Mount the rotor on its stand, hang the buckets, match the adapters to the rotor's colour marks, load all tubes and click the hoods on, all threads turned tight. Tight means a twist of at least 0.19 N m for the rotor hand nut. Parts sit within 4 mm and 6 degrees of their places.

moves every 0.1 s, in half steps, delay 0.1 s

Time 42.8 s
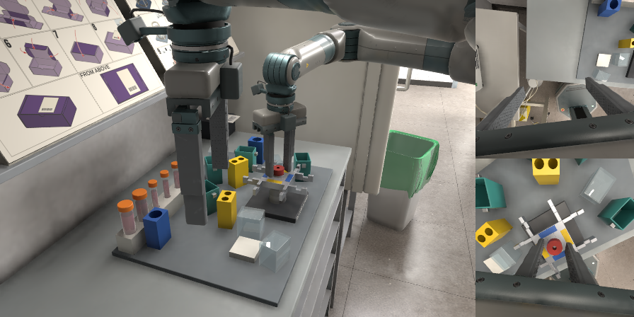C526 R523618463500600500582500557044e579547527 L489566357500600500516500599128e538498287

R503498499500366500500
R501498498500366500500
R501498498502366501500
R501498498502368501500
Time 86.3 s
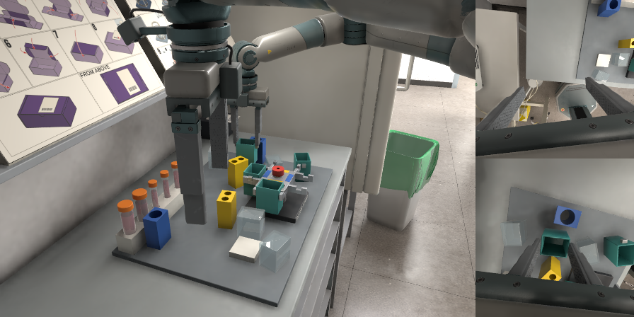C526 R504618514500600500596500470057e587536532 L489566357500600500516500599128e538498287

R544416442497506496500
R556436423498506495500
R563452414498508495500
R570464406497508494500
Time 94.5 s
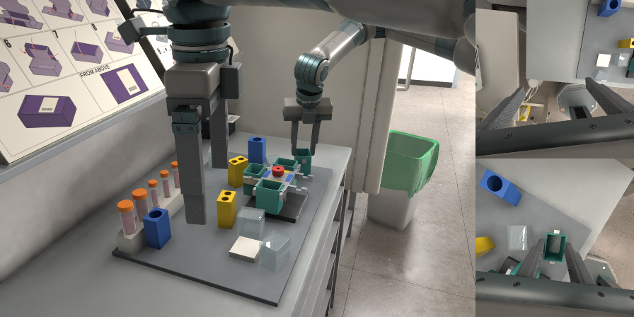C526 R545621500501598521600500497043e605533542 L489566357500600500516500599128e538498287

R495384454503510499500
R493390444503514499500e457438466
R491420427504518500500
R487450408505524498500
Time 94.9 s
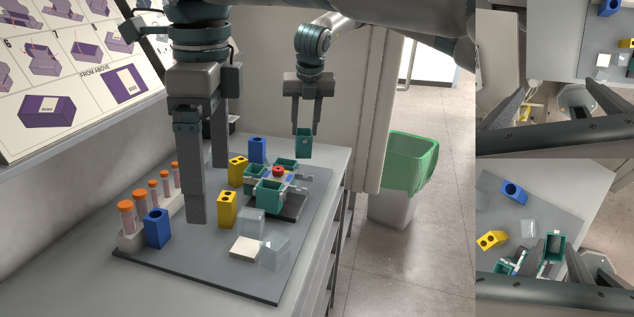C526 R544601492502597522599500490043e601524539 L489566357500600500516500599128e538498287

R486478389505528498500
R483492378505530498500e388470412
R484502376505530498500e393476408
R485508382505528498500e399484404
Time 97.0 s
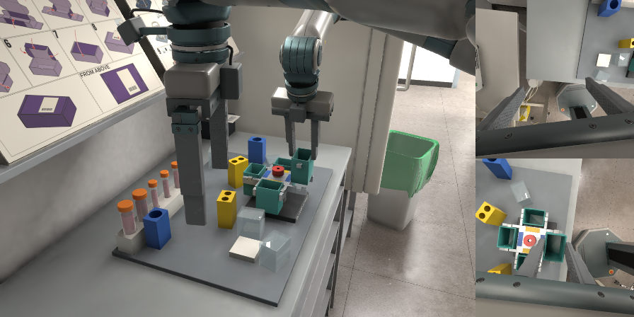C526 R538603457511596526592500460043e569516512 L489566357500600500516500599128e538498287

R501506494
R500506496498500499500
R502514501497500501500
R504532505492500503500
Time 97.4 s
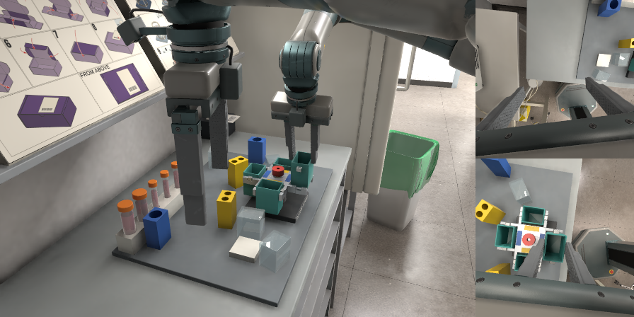C526 R538605456512596526592499460043e568517511 L489566357500600500516500599128e538498287

R504546509490498506500
R503554508489500503500
R502550505492500503500
R502538501495500502500
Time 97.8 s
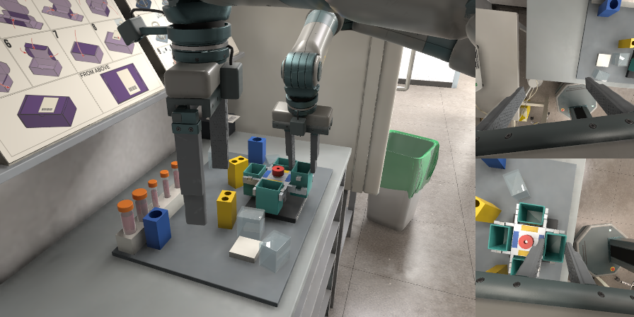C526 R538614457510597520592499460043e570523515 L489566357500600500516500599128e538498287

R503522499
R506510497
R508502497
R511504497
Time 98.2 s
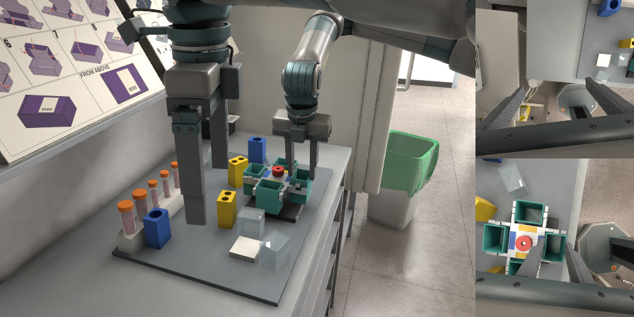C526 R538618457508598519592500460043e570526517 L489566357500600500516500599128e538498287

R511504497e495498493
R505506498
R502504501
R500504500
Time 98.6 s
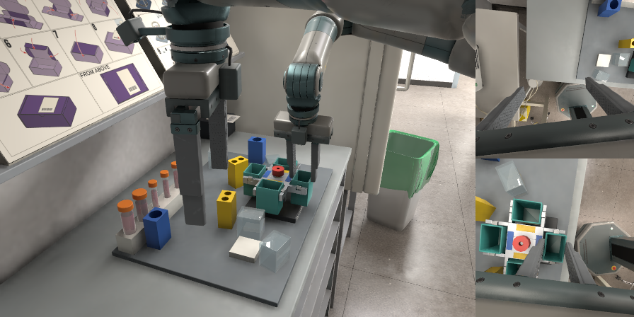C526 R539619457509598519592499460043e570526517 L488566357500600500516500599128e538498287

hold
hold
hold
hold
R503498499500500500514
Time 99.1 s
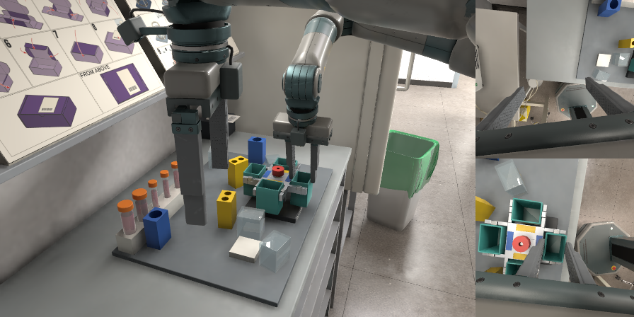C526 R538620457509598519592499460043e570527516 L489566357500600500516500599128e538498287

hold
hold
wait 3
R502474501
R497452505499502502500
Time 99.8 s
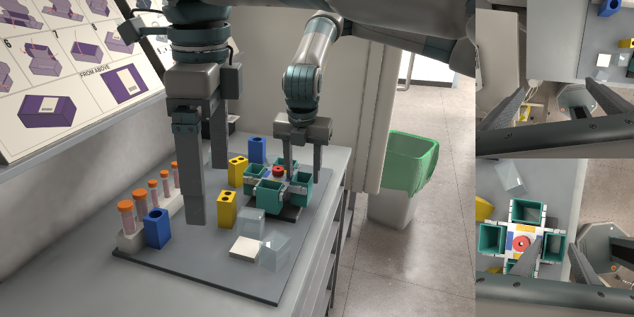C526 R539620457509598519592499460057e570527516 L489566357500600500516500599128e538498287

R479446518496508503500
R460456533495514504500
R436474552493522505500
R420488566490528506500
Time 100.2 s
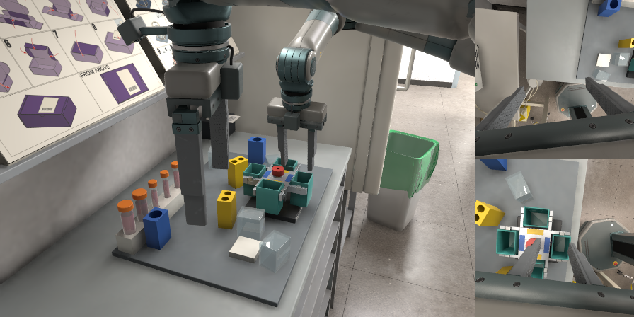C526 R534611461508598516589500455057e573523519 L489566357500600500516500599128e538498287

R408498576490532506500e517516520
R406502577489532508500e512516515
R405504579490532511500
R406508577490532511500
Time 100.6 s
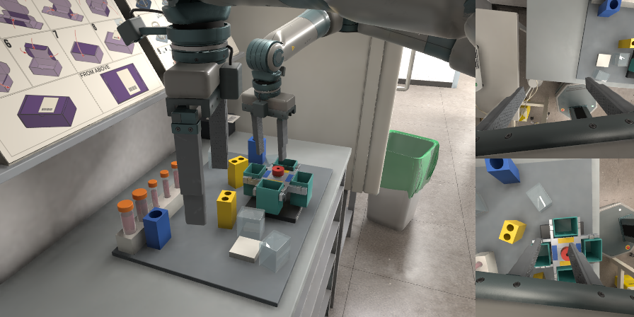C526 R517611474507599508579499439057e577525523 L488566357500600500516500599128e538498287

R406514575492532511500
R414520570492530511500
R431528554495522509500
R455532535498514508500
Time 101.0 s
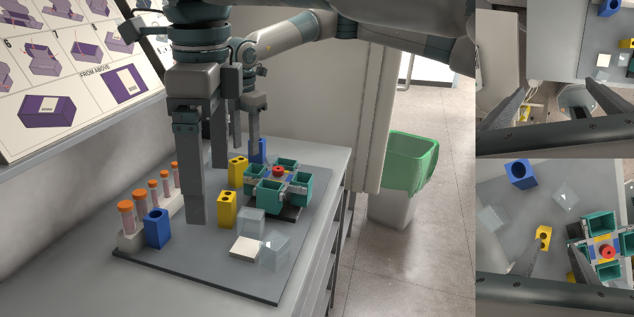C526 R501614488503600500566499425057e576530524 L489566357500600500516500599128e538498287

R478524516
hold
R500500500 L504498497
hold
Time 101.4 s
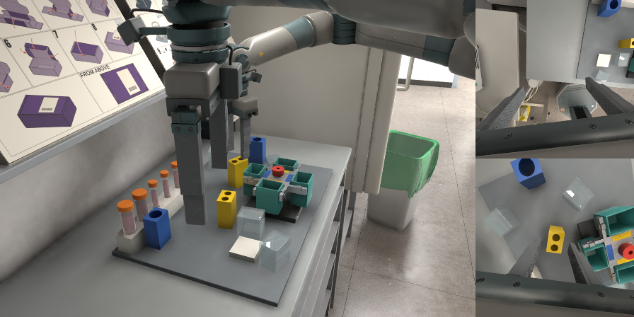C526 R497618491500600500563500422057e575534523 L489566357500600500516500599128e538498287

R501498498500500500500
hold
hold
hold
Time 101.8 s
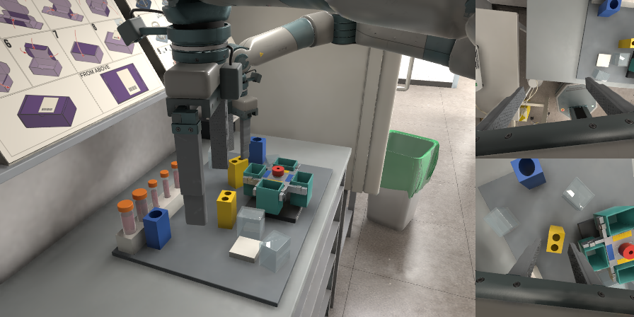C526 R497618491500600500563500422057e575534523 L489566357500600500516500599128e538498287

hold
R504496497
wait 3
R504514497500502500500
R504530497
R505540498
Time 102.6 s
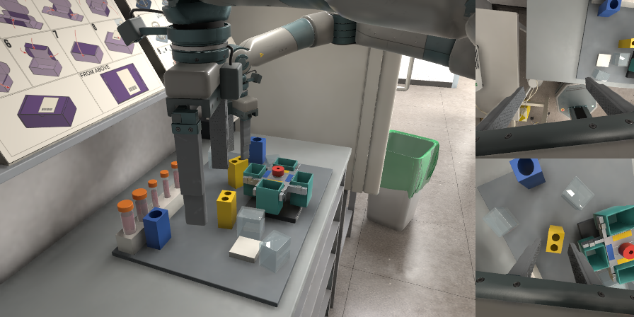C526 R497619491500600500562500422057e575534523 L489566357500600500516500599128e538498287

R503538499
R503524499e492512494
R503512499e494506495
Re496502495
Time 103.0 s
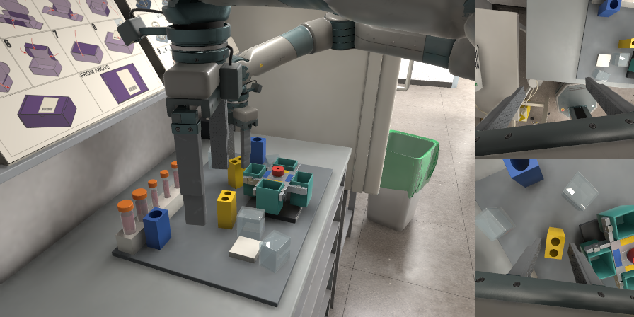C526 R497626491500600500562500421057e574537523 L488566357500600500516500599128e538498287

R503498499500500500487
hold
hold
hold
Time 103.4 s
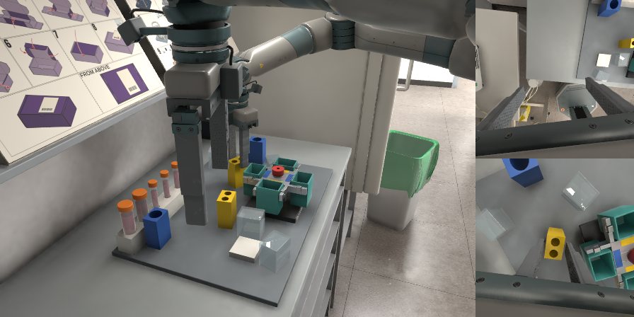C526 R497626491500600500562500421044e574537523 L489566357500600500516500599128e538498287

R503498499500500500487
hold
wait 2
R504498497502500501493
R504498497502500501504
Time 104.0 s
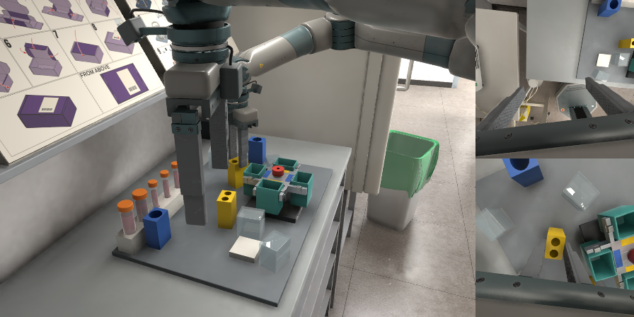C526 R497626491500600500562500421036e574537523 L489566357500600500516500599128e538498287

hold
R503498499
hold
hold
hold
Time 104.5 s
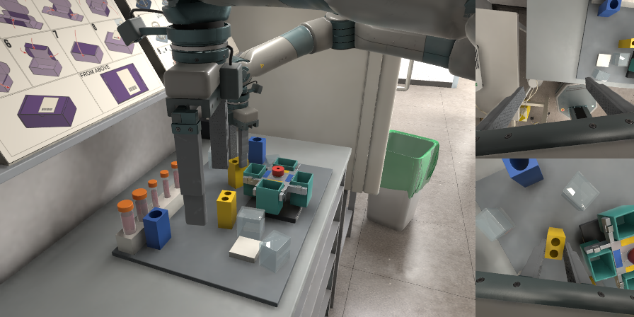C526 R497626491500600500562500421035e574537523 L489566357500600500516500599128e538498287

hold
R504474497500502500500
R505446496500504500500
R506416488498508499500
R511400479499514497500
R517394473499520497500e498444487
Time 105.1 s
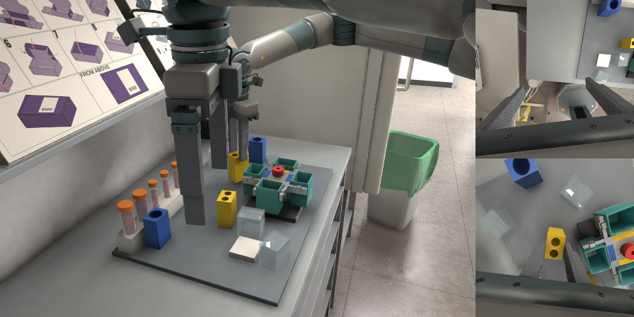C526 R497618490500600500560500420035e575533523 L488566357500600500516500599128e538498287

R518394466499524497500
R522414462499528497500
R525436457498530495500
R527462453497536494500
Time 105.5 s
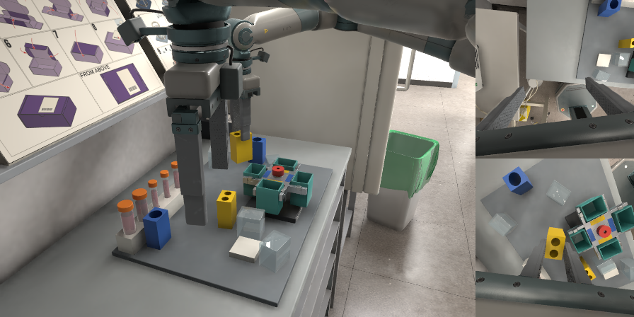C526 R500601485501600499548499412035e576524522 L489566357500600500516500599128e538498287

R528476447497540494500
R530486443497542494500
R531488442496542495500
R530490443496542495500
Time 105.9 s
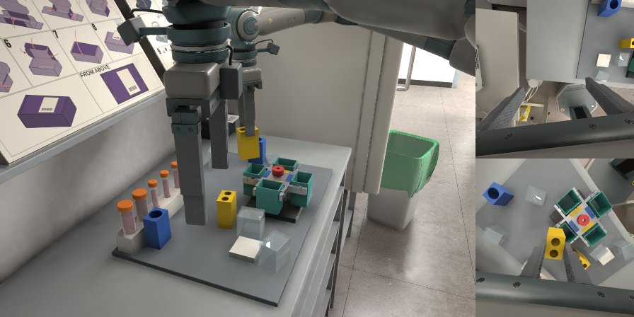C526 R505596476505600497526496404035e576520521 L489566357500600500516500599128e538498287

R530490443496542495500
R530490443496542495500
R528492442495542497500
R531494442495542497500
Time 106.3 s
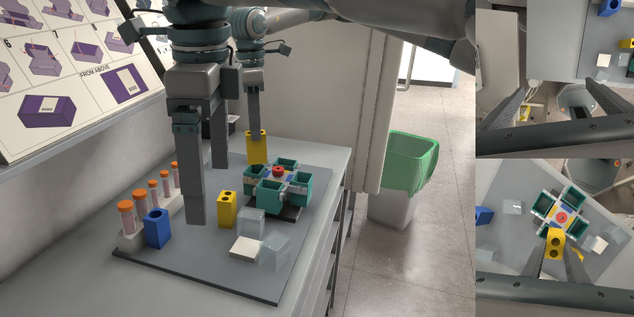C526 R509594466506600493500493400035e575518520 L489566357500600500516500599128e538498287

R530498443495542497500e496486491
R527502444495540497500
R525508448495538497500
R521520459496530498500
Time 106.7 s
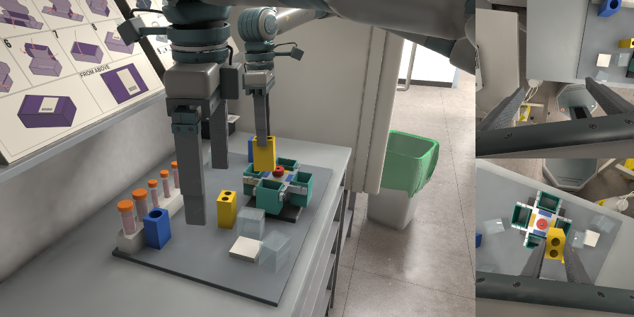C526 R514594456505599489474490404035e575516519 L489566357500600500516500599128e538498287

R515528472496520498500
R509522487
R505510494
R503500499499502502500
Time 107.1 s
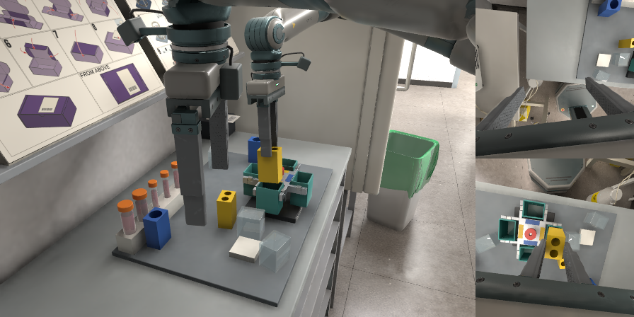C526 R517598450505599486460489409035e574517518 L489566357500600500516500599128e538498287

R503498499
hold
hold
hold
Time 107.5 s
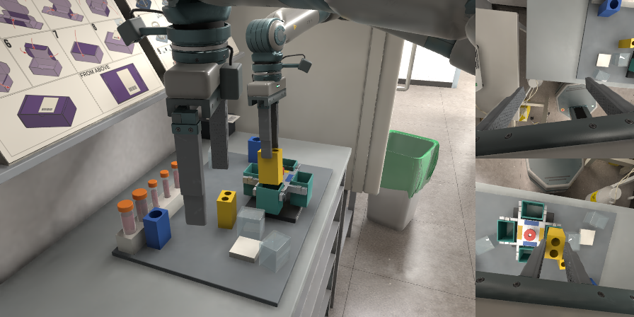C526 R517599450504599486459488409035e575517518 L489566357500600500516500599128e538498287

hold
hold
R502498501
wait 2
R503506499500498500500
R502512501
R500512504
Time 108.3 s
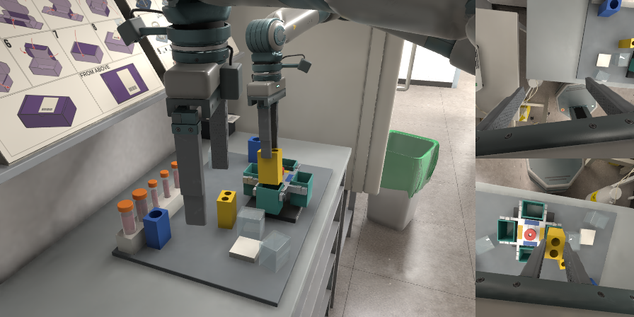C526 R517599450504599486460488409035e575517518 L489566357500600500516500599128e538498287

R498508508
R500508504502500501500
R503512499506500501500
R505522491514500503500
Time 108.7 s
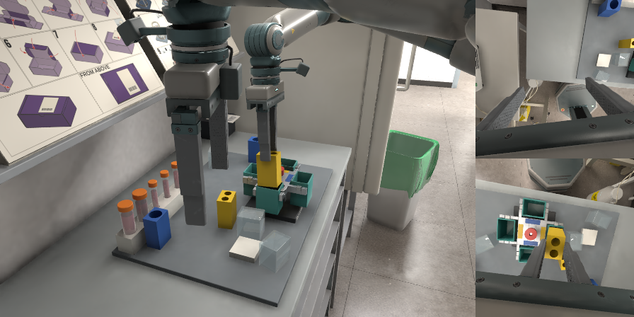C526 R516601451504599486460488409035e574519519 L489566357500600500516500599128e538498287

R506534488518500505500
R507546486518500505500
R506554488516500504500
R504554493512500502500
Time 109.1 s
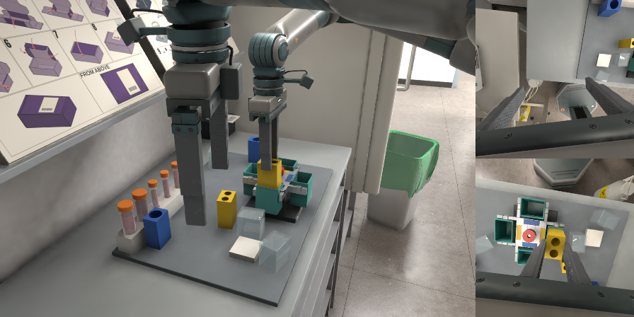C526 R517607449502600495460496408035e571518515 L489566357500600500516500599128e538498287

R505548496508498502500
R503534499
R504522500502500501500
R503508499
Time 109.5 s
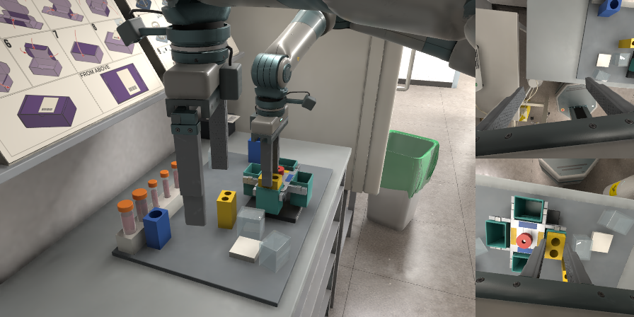C526 R517616448501600501461501408035e567521512 L488566357500600500516500599128e538498287

hold
hold
R503498499500500500514
hold
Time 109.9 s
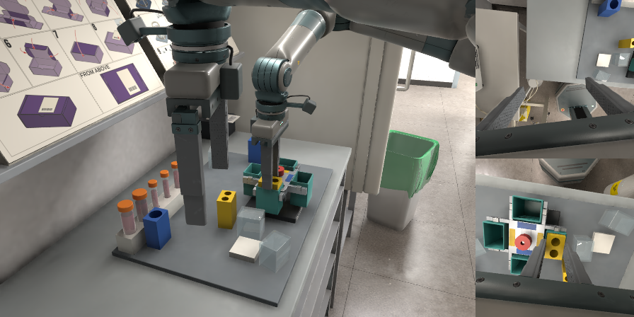C526 R517618448501600501461501408035e566522511 L489566357500600500516500599128e538498287

hold
hold
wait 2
R496476498e497486492
R485456494501500503500e498474487
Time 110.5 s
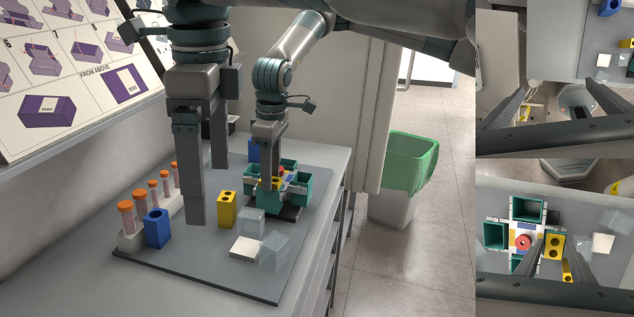C526 R517618448501600501461501408049e566522511 L489566357500600500516500599128e538498287

R458452485503500508500e485474472
R432468475506498514522e470486455
R404484468509498518500e456496438
R386494463509498523500e449502426
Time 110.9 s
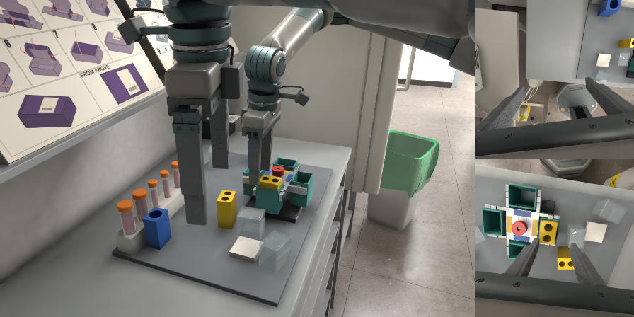C526 R508611445495600503461501408071e564518507 L489566357500600500516500599128e538498287

R377500458509500523500
R377504458509500525500
R377504458509498525500
R376504460508498527500
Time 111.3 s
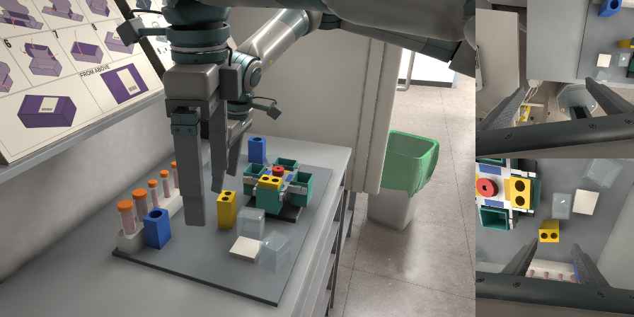C526 R486611438483598509461501408071e555519494 L488566357500600500516500599128e538498287

R376504460508498527500
R376506460509498525500
R381506460509500525500
R389508462508500524500
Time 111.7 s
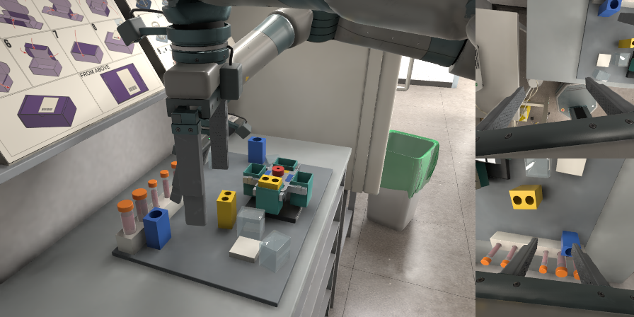C526 R464612431469594514462501407071e547523479 L489566357500600500516500599128e538498287

R413516472506498519500
R441524483504498513500
R470520493
R490510497501500507500
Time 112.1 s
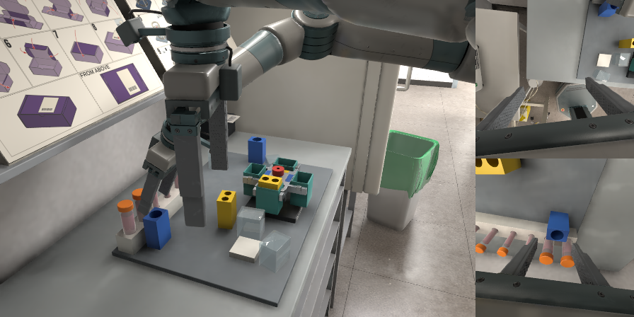C526 R449616426460590517463501407071e542530466 L488566357500600500516500599128e538498287

hold
hold
R503498504500500500500
hold
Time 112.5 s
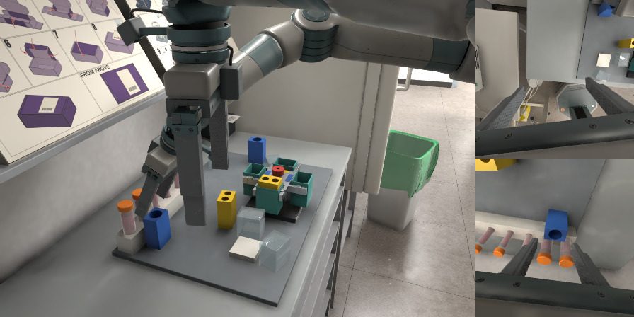C526 R448617426458589517462500407071e542531465 L489566357500600500516500599128e538498287

hold
R504514502
R504530502e497520489
R504542502
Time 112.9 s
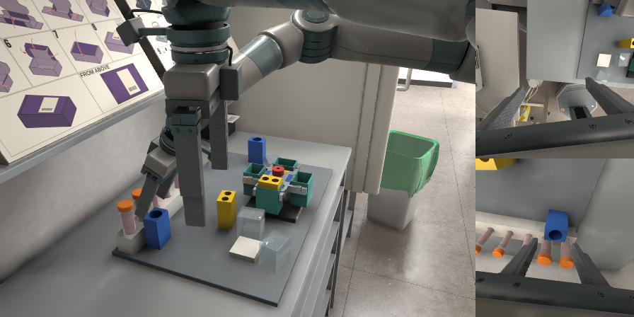C526 R448618426458589517463500407071e542532464 L489566357500600500516500599128e538498287

R504540502
R504526500
hold
hold
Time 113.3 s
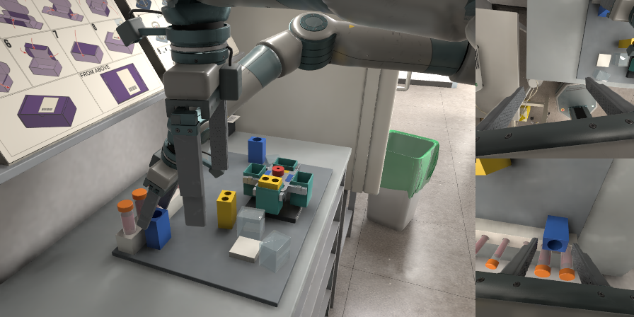C526 R448625426458589517462500407071e541535463 L488566357500600500516500599128e538498287

R504498502499500502486
hold
hold
hold
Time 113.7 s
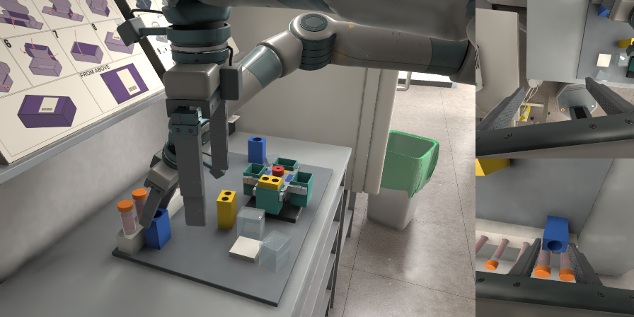C526 R448625426458589517462500407057e541535464 L489566357500600500516500599128e538498287

R504498502500500500487
hold
hold
hold
R504498502500500500494
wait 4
R505498503
hold
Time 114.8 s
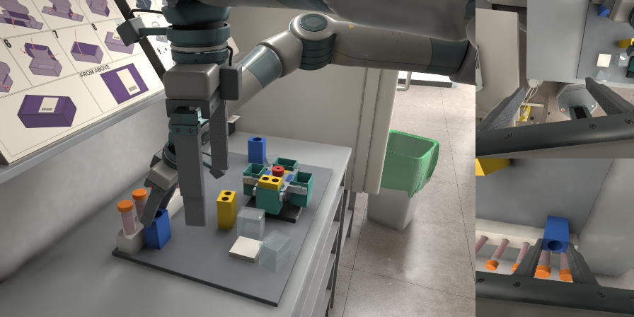C526 R448625426458589517462500407049e541535464 L489566357500600500516500599128e538498287

hold
hold
R510472507501500498500
R519448515
R541428533499502497500
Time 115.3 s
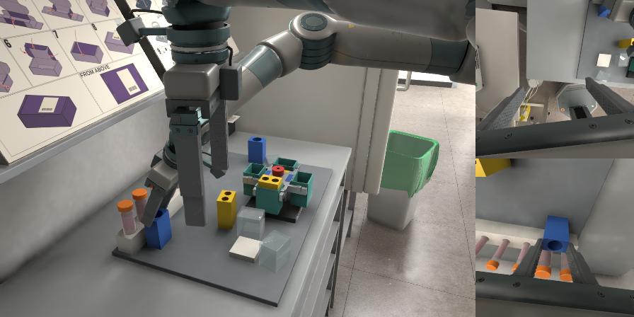C526 R449624427458589517462500407049e541535464 L488566357500600500516500599128e538498287

R568426551500502496500
R586430565501502494500
R593432572502500492500
R596436575502500492500
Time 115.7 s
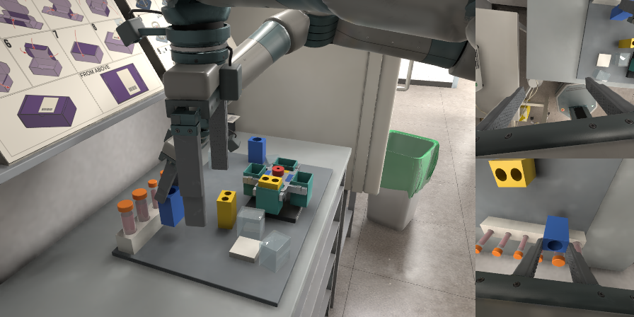C526 R458612434460590518462501408049e546523476 L489566357500600500516500599128e538498287

R596438575503502490500e554442582
R600448577503502490500e558448582
R603456579503502490500e561456582
R606466582503502490500e565468584
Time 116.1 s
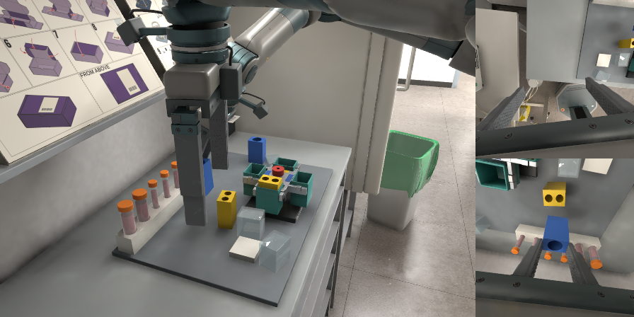C526 R475601447464591519462504408049e556512492 L489566357500600500516500599128e538498287

R606472582503502490500e567476583
R605480580502502492500e569482579
R599486574502502492500e566488573
R579502560502502492500e551502558
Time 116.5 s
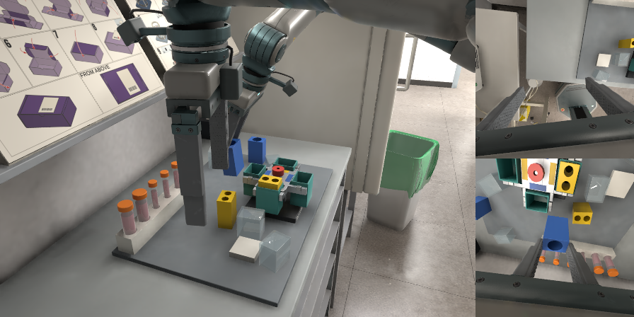C526 R493596461468592521461507408049e569507508 L489566357500600500516500599128e538498287

R556516543e531508536
R531518523500500496500
hold
hold
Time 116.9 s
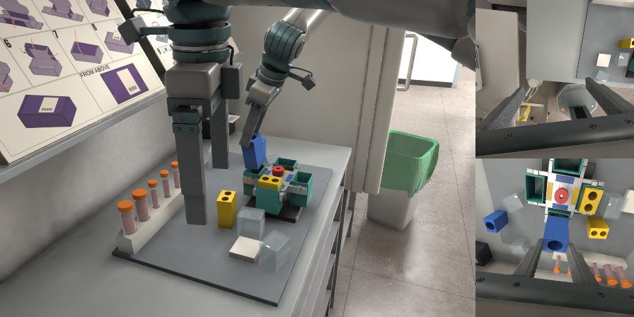C526 R504598470471593521461509408049e577507516 L489566357500600500516500599128e538498287

hold
hold
hold
hold
hold
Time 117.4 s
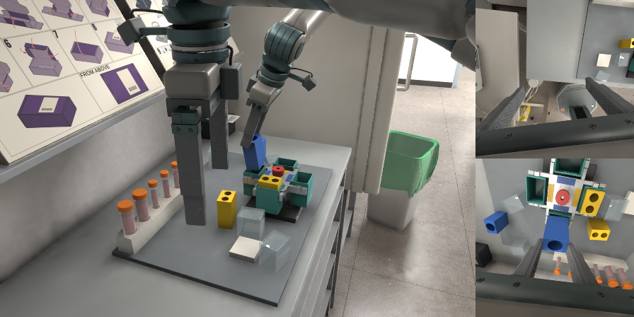C526 R505598470472594521461509408049e577507516 L489566357500600500516500599128e538498287

R502498496
hold
hold
hold
hold
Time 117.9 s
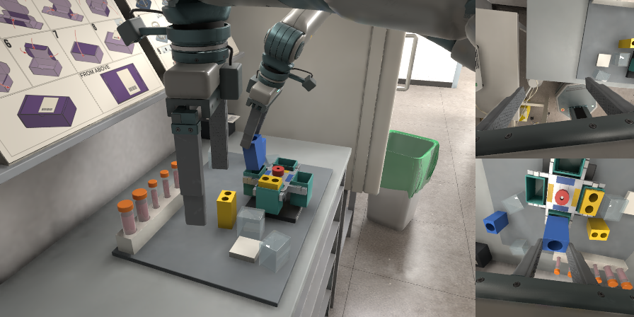C526 R505598470472594521461509408049e577507516 L489566357500600500516500599128e538498287

R500498500502500501500
R500504500
R500508500
R497508496
R494504495499500502500
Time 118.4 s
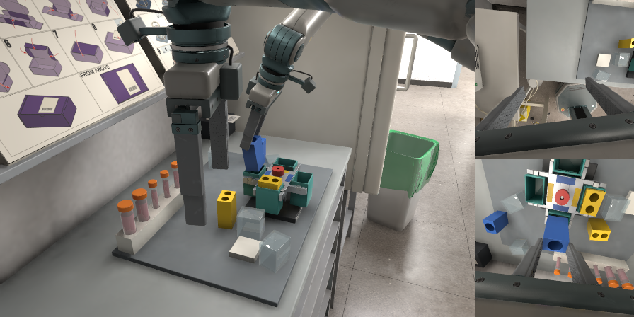C526 R504600470472593522461510408049e577507516 L489566357500600500516500599128e538498287

R496506495500500504500
R503512499498500508500
R512522502498500512500
R518532505496500516500
